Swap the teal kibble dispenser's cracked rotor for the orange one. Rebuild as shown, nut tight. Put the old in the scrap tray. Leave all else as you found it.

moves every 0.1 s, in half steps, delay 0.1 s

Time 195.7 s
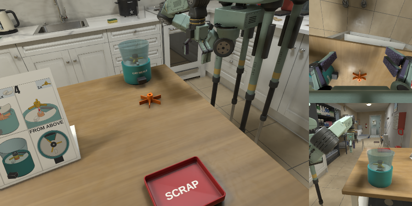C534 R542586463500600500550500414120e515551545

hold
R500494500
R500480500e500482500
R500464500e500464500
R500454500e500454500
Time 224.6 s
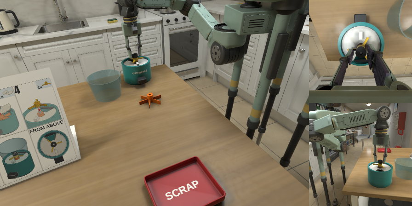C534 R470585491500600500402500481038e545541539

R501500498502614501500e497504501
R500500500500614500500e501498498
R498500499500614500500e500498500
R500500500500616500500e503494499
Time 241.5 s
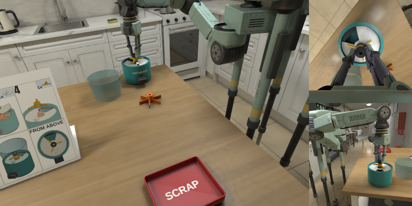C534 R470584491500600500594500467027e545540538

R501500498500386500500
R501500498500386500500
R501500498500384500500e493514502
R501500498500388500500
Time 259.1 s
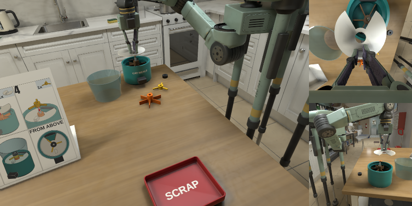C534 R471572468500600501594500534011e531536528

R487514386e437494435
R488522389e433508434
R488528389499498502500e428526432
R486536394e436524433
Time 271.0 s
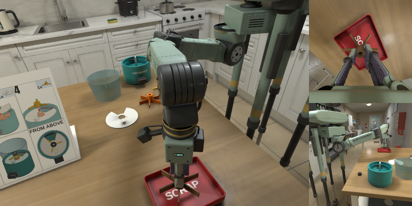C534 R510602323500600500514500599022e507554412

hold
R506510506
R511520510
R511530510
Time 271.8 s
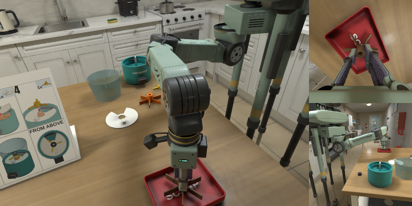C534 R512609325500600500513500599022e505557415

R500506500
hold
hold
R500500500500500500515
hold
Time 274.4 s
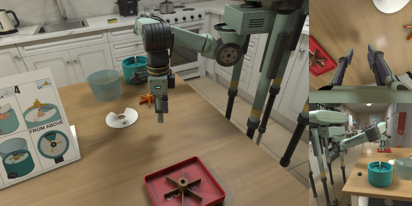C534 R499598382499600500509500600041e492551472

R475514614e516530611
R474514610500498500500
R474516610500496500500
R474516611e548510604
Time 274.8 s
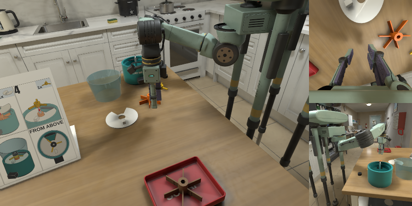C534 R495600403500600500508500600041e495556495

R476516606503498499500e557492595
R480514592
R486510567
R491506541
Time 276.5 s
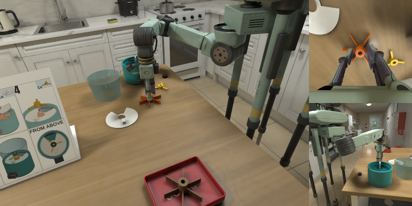C534 R488612433500600500505500600041e509562521

R500500500500500500476
hold
hold
hold
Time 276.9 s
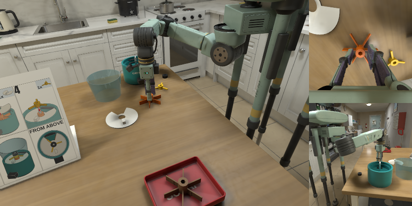C534 R488612433500600500505500600037e509562521

hold
hold
hold
hold
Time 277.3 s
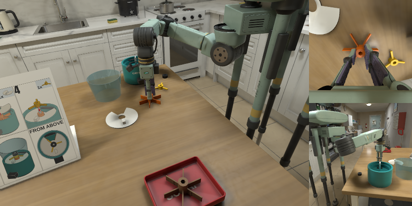C534 R488612433500600500505500600023e509562521

R500500500500500500490
hold
hold
hold
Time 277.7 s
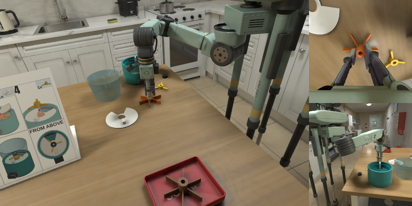C534 R488612433500600500505500600022e509562521

hold
R500488500
R499474502
R497450508500502500500
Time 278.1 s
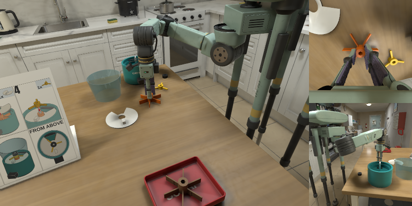C534 R488610433500600500505500600022e509561521

R494428517500504500500
R489418534500504500500
R483418551500506500500e545446523
R478422566501506498500e553448530
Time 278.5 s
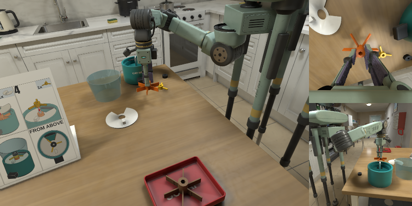C534 R487597437499600500507500600022e512555522

R476430579503506499500
R472442584500506500500
R471452587500506500500
R469460593e556474529
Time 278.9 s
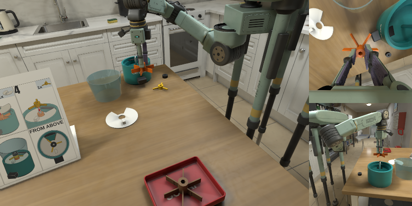C534 R481581455500600499512501599022e523548529

R469466595502504501500e556474527
R469472599502506501500
R468480597502506501500
R470492591502506501500e530502518
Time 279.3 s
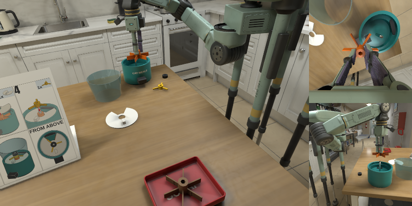C534 R475574476500600499515501599022e533545535

R473500582e536484512
R484510556502502501500e528488509
R490514530e515500507
R496512511
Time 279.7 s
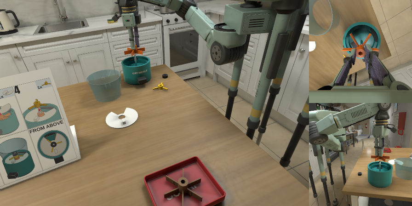C534 R470575490500600500518500598022e540544538

hold
hold
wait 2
R498504499
R498508499
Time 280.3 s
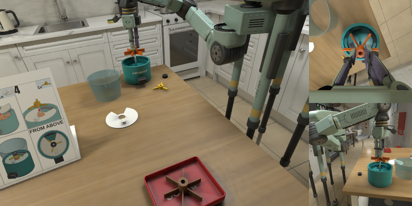C534 R470576491500600500518500598022e540545539

R501510498
R501510498
R500512500
R500512500
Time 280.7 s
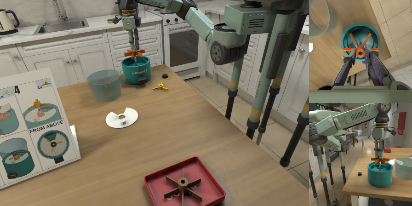C534 R470577491500600500518500598022e540546539

R500512500
R500510500
R500510500
R500512500
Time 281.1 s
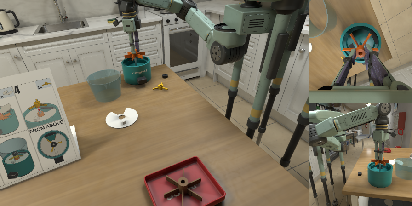C534 R470580491500600500518500598022e540547540

R500512500
R500512500
R500512500
R500512500
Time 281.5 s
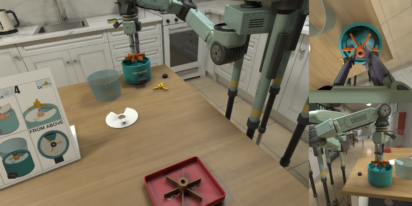C534 R470582491500600500518500598022e540548540

R500510500
R500510500
R500512500
R500512500
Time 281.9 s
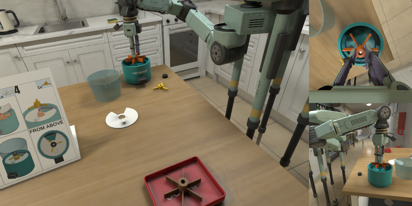C534 R470585491500600500518500598022e541549541

R500512500
R500510500
R500510500
R500510500
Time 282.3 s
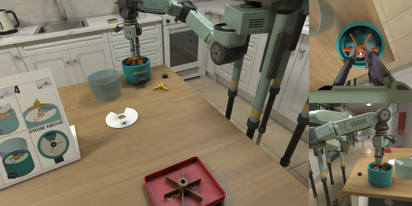C534 R470587491500600500518500598022e541550541

R500512500
R500512500
R500512500
R500512500
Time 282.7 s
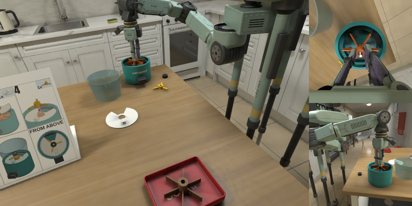C534 R470590491500600500518500598022e541552542

R500512500
R500510500
R500510500
R500510500
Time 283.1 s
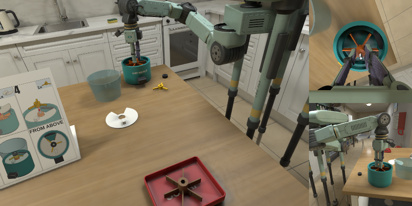C534 R470592491500600500518500598022e541553542

R500510500
R500510500
hold
R500500500
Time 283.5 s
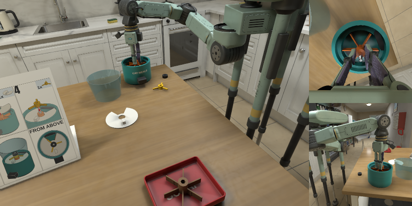C534 R470594491500600500518500598022e541554543

hold
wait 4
R500500500500500500515
hold
hold
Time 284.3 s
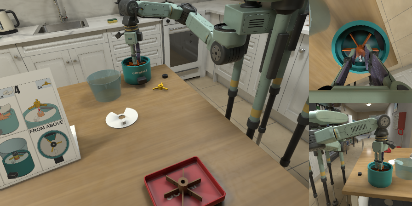C534 R470594491500600500518500598023e541554543

hold
hold
hold
hold
R500490500
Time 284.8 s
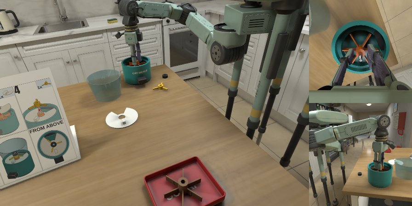C534 R470594491500600500518500598038e541554543

R500478500
R501460498
R501444498
R499430496500502500500
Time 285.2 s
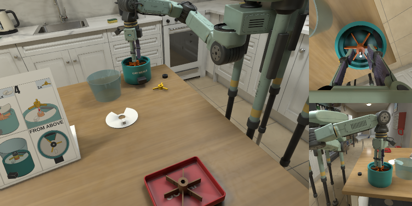C534 R470588491500600500518500598038e541551542

R499428489500506500500
R496438467500512500500
R495456439500520500500
R495480414501528498500
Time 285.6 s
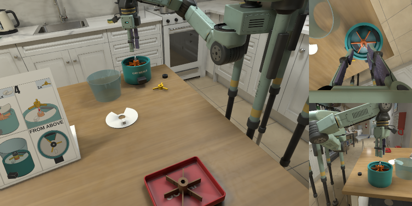C534 R469574486500600500524500597038e539543537

R495502401500532500489
R493518394500532500500e449488458
R493528394500532500500e435510460
R492536396498532499500e438512458
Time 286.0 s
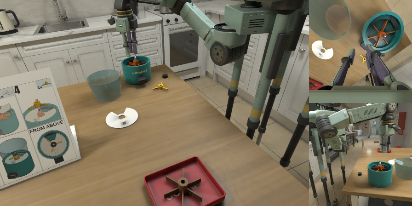C534 R468575465500600501546499589027e531537528

R493540401497532501500e437520456
R493542401499532502500e438520452
R491546398499532502500e442512445
R494548403500532500500e440524445
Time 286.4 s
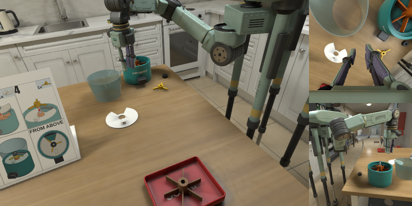C534 R466584444500600501565499576027e517541519

R493548405500532500500e441530443
R494552403497534501500e449520437
R494552403497534501500e459508434
R493552405499532502500e462508431
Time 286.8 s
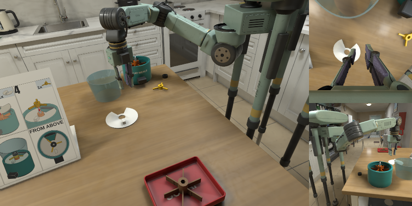C534 R465594423501600501581499558027e505545505

R493552407499530502500
R493552413499528502500
R493546424497524501500
R495534444497514501500
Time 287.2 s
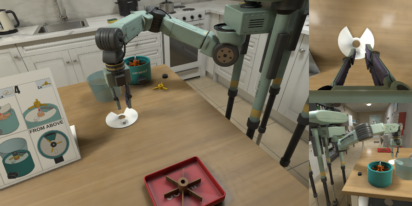C534 R464605404500600501592499540027e497547490

R498524461
R497510482
hold
R500500500500500500500
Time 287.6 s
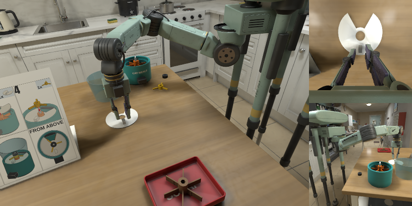C534 R463609397500600500593500536027e494549482

hold
hold
R497510501
R497522501
R500528500
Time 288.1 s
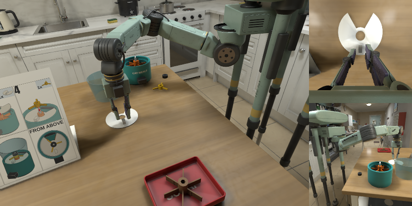C534 R463610397500600500593500536027e494549482

R502528501
R502520501
hold
hold
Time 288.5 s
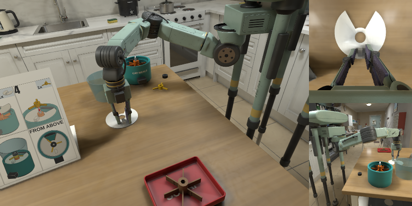C534 R463616397500600500593500536026e493551482

R500500500500502500480
hold
hold
hold
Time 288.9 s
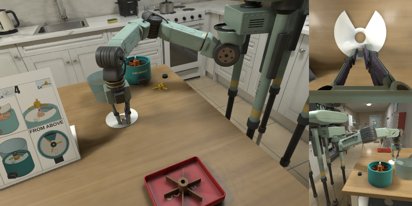C534 R463616397500600500594500535018e493551482

hold
hold
hold
hold
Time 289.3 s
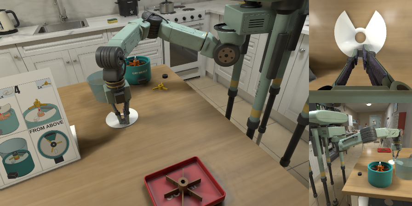C534 R463616397500600500594500535012e493551482

hold
hold
R500486500
R499470502
R500444506
